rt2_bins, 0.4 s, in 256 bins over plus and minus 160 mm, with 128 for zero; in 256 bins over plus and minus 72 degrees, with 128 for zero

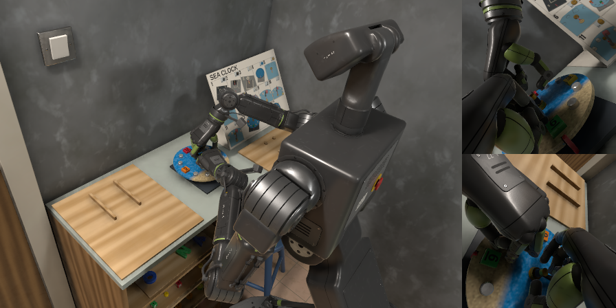R 491 -102 63, 2 -11 -99, 26 96 -10, 15, tips 17 26 106, 17 68 107, 6 44 74, -10 40 66, -21 39 59. L 451 -83 46, 49 -23 -84, -77 33 -54, 0, tips 21 -44 80, 17 -46 124, 6 -43 75, -10 -40 66, -22 -39 60. Base. Camera -164 679 864, 45 -65 -61, -77 -63 9

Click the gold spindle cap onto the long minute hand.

0 128 129 134 128 128 128 216 128 128 128 128 128 128 128 128 128 128 128 128 128 128 128 128 128 129 128 128 128 255 128 128 128 128 128 128 128 128 128 128 128 128 128 128 128 128 128 128
